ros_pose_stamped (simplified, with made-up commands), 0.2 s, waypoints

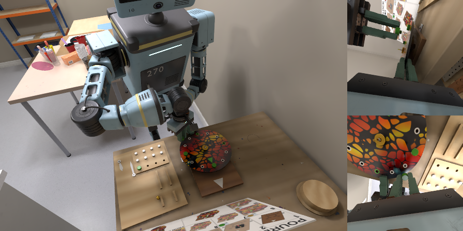R 440 -115 78, 0 0 -100, 28 -96 0, 17. L 413 -47 34, 100 -8 0, 0 -1 -100, 6. Base. Camera 873 -361 685, -65 33 -69, 51 85 -8
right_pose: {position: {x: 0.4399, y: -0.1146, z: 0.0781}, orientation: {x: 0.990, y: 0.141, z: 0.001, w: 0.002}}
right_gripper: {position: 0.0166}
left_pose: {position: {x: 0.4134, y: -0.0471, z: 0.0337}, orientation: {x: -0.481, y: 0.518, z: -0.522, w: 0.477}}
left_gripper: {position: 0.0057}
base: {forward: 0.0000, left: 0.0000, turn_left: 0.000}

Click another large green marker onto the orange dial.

right_pose: {position: {x: 0.4388, y: -0.0536, z: 0.0771}, orientation: {x: 0.974, y: 0.226, z: 0.003, w: -0.002}}
right_gripper: {position: 0.0076}
left_pose: {position: {x: 0.4133, y: -0.0470, z: 0.0328}, orientation: {x: -0.484, y: 0.518, z: -0.523, w: 0.474}}
left_gripper: {position: 0.0000}
base: {forward: -0.0001, left: 0.0000, turn_left: 0.000}
